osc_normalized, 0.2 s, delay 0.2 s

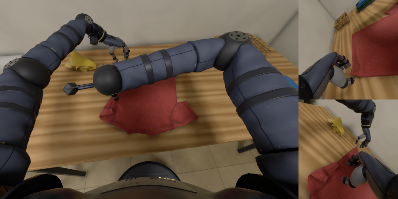R 432 138 95, 6 2 -100, 97 25 7, 40, tips 15 22 124, 21 76 125, 4 78 125, -12 79 122, -28 81 109. L 700 158 68, 2 -5 -100, -31 95 -6, 35, tips 15 -22 124, 21 -72 125, 4 -72 126, -13 -73 122, -28 -74 110. Base. Head 0 55. Camera 122 0 490, 57 0 -82, 0 -100 0

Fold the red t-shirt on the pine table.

[-0.076, 0.048, -0.040, 0.005, -0.007, -0.007, 0.08, 0.000, 0.000, 0.000, 0.000, 0.000, 0.000, 0.000, 0.000, 0.000, 0.000, 0.000, 0.000, 0.000, 0.000, 0.000, -0.001, -0.003, -0.029, 0.002, 0.000, -0.020, 0.27, 0.000, 0.000, 0.000, 0.000, 0.000, 0.000, 0.000, 0.000, 0.000, 0.000, 0.000, 0.000, 0.000, 0.000, 0.000, 0.000, 0.000, 0.000, 0.000, 0.000]
